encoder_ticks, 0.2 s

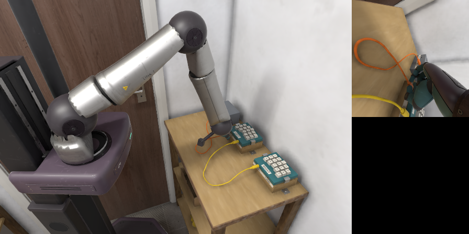R joints -26 65 -1 96 -71 -41 -21, 497 333 843, 49 24 -84, -40 91 3, 2, tips 18 34 106, 19 58 108, 6 45 64, -10 42 57, -22 42 52. Torso joints 788. Base. Camera 370 -412 1508, -10 80 -60, 100 7 -7
1755,2784,2038,3139,1242,1586,1805,2,18,34,106,19,58,108,6,45,64,-10,42,57,-22,42,52,788,0,0,2048

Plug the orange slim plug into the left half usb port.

1755,2787,2037,3127,1225,1586,1820,0,19,38,104,20,54,106,6,44,63,-10,43,57,-21,41,52,788,0,0,2048
